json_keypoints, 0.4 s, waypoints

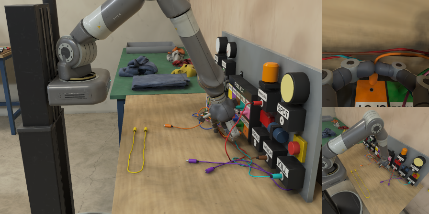R 652 -53 33, 37 13 -92, -18 98 6, 0, tips 0 -13 158, 30 95 176, 0 8 160, -30 96 176. Base. Camera 294 -1254 573, 6 95 -32, 100 -7 -1
{"arm": {"points": [608.3, -67.7, 143.3, 654.1, -62.4, 32.0, 650.6, -42.8, 33.3], "thumb": [0.0, -12.8, 158.0], "index": [30.3, 95.4, 175.9], "middle": [0.0, 8.2, 160.3], "ring": [-30.3, 95.8, 175.8]}, "base": [0.0, 0.0, 0.000]}

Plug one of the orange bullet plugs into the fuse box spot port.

{"arm": {"points": [626.1, -65.9, 144.7, 673.1, -61.2, 34.0, 669.6, -41.6, 35.1], "thumb": [0.0, -2.9, 152.1], "index": [30.3, 94.9, 176.2], "middle": [0.0, -7.3, 150.4], "ring": [-30.3, 95.5, 175.8]}, "base": [0.2, 0.0, 0.000]}
